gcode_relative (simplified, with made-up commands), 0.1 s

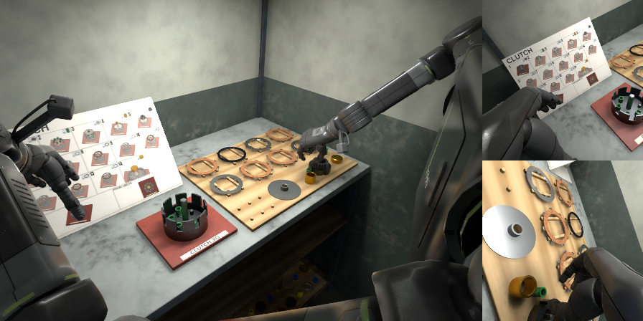R 350 -497 830, 7 -33 -94, 98 19 0, 15, tips 15 26 124, 15 69 125, 6 43 74, -10 40 66, -21 39 60. L 593 146 1014, -17 -30 -94, -87 49 0, 96, tips 15 12 123, 21 -106 124, 4 -106 125, -13 -107 122, -28 -104 102. Base. Camera 132 371 1349, 41 -74 -52, -87 -50 2

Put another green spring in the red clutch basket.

T1 G91 G1 X0.1 Y0.0 Z-6.9 A0.0 B0.0 C0.0 S15.9
